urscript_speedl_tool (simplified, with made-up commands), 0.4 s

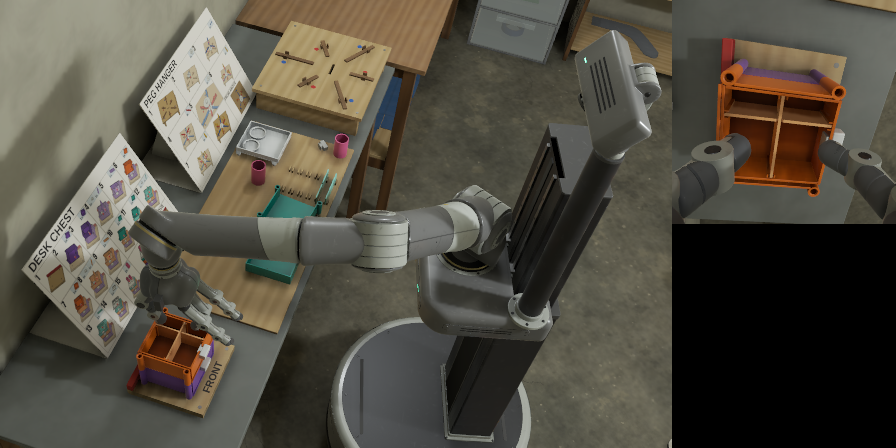R -194 1424 891, 7 100 -3, 98 -7 -20, 52, tips 0 -38 176, 30 118 162, 0 37 178, -30 116 165. Base. Camera 1608, 7 77 63, 100 -9 0

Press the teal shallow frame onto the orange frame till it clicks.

speedl(in_tool([0.185, 0.059, -0.019, 0.02, 0.08, -1.18]), a=5)
rq_move(32)
set_thumb([0.000, -0.079, 0.001])
set_index([0.000, 0.006, -0.004])
set_middle([0.000, 0.083, 0.001])
set_ring([0.000, 0.003, -0.001])
set_base([0.000, 0.000, 0.000])
